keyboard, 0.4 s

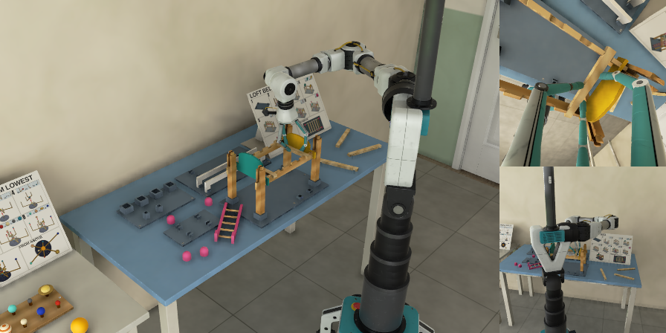R 159 1132 1990, 12 99 13, 68 -17 71, 47, tips 0 -4 196, 37 22 200, -37 22 200. Base. Camera 1296, 0 52 85, 100 0 0

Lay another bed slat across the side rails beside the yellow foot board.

> z20 thumb 0 -15 2 index 16 15 1 middle -15 14 1
